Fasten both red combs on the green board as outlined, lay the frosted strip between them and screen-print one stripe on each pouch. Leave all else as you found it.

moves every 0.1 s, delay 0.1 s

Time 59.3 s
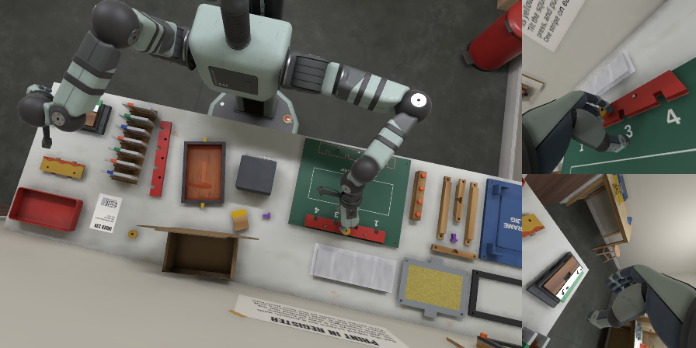C581 R359707332513594532408500539052t513507604i517572606m503572606r490572602e427645350 L568763255500600500480500598028t513490605i516435605m506464562r492466555e604703329

L515501494i496499500
L510501490i497496500
L504500488i498493500
L499500488i499490500e495491490
L497500491i499488501e496495492
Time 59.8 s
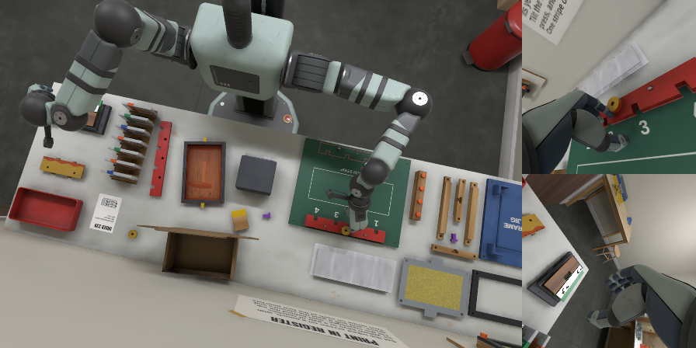C581 R360706332513594532408499539052t513507604i517572606m503572606r490572602e427646350 L574763252501600500479500598025t513490605i512441604m506464562r492466555e605705331

Li499488501e498495497
Li500492500
hold
Li502498500
L498498500i502500500
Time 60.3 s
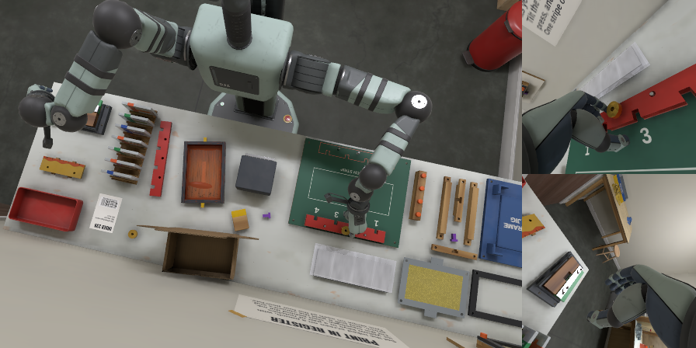C581 R360707332513594532408499539052t513507604i517572606m503572606r490572602e427646350 L573764250501600500479500598032t513490605i510427605m506464562r492466555e604703329

L494498498i503502500
L490499495i503503500
L488499492i503505501
L490499490i502506501
L499499492
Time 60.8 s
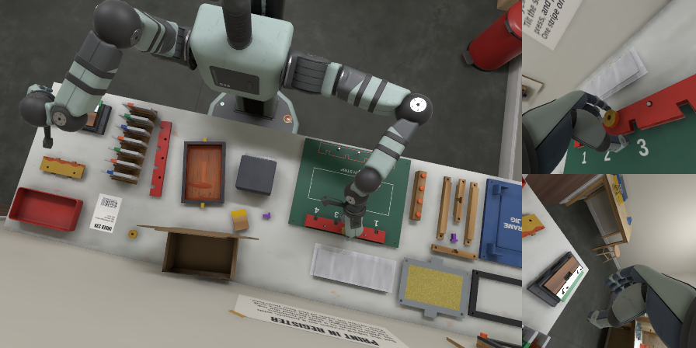C581 R360707332513594532408499539052t513507604i517572606m503572606r490572602e427646350 L569764247500600500479500598031t513490605i514429605m506464562r492466555e601699325

L509500495i499502500
hold
L503499501
hold
hold
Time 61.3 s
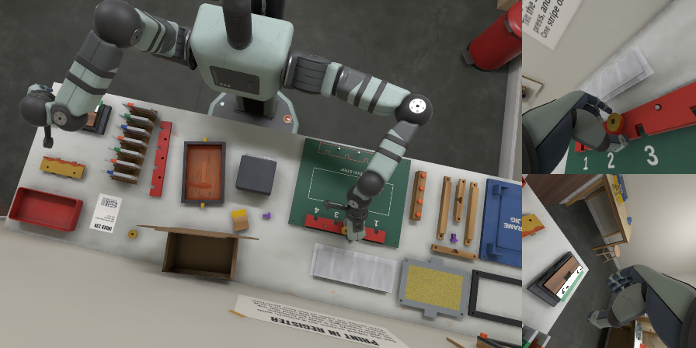C581 R360706332513594532408499539052t513507604i517572606m503572606r490572602e427646350 L572764245500600500479500598030t513490605i513432606m506464562r492466555e601698324

hold
hold
L502499507
L503498512
L497498510
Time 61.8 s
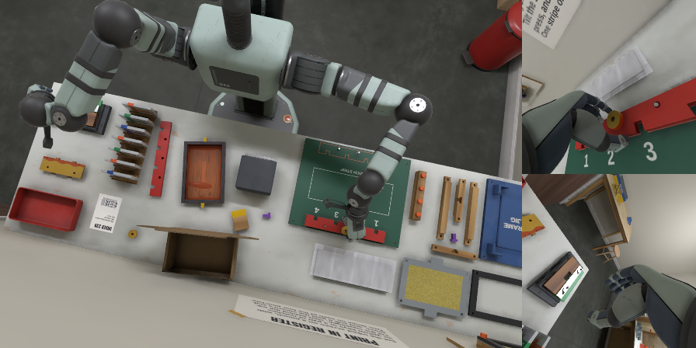C581 R360707332513594532408499539052t513507604i517572606m503572606r490572602e427646350 L572764246500600500479500598030t513490605i513432606m506464562r492466555e601699325

L490499507
L487499505
L487499506
L489499509i502507500
L492499512i502510500
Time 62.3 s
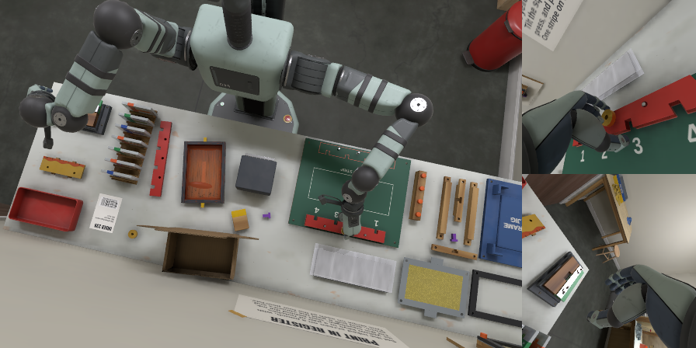C581 R360707331513594532408499539052t513507604i517572606m503572606r490572602e427646350 L568764249501600500478500598034t513490605i511424605m506464562r492466555e601699325

L495499514i502513500
L498499515i502517500
L498499516i500516500
L496500513i499515499
L493499496i498501500
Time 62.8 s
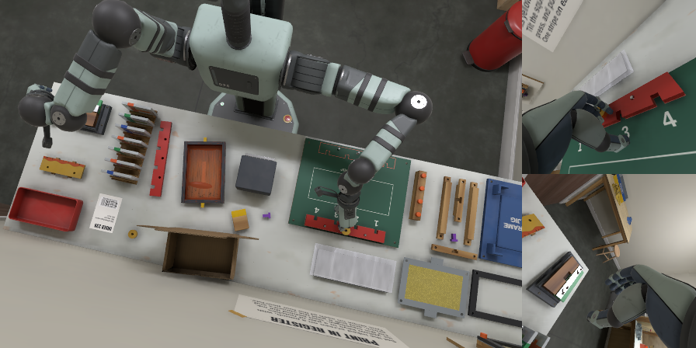C581 R360707332513594532408500539052t513507604i517572606m503572606r490572602e427645350 L565763255500600500479500598027t513490605i514437605m506464562r492466555e603701327

L494500480i499494501
L503500475i499493501
L514499479i500495500
L519499488
L517500495i500499500
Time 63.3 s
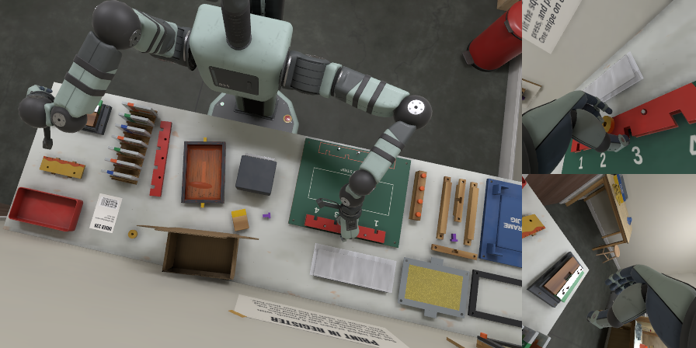C581 R360707331513594532408499539052t513507604i517572606m503572606r490572602e427646350 L568764245501600501479499598029t513490605i513432605m506464562r492466555e599696323

L510499499499501500500
hold
L499499501
hold
hold
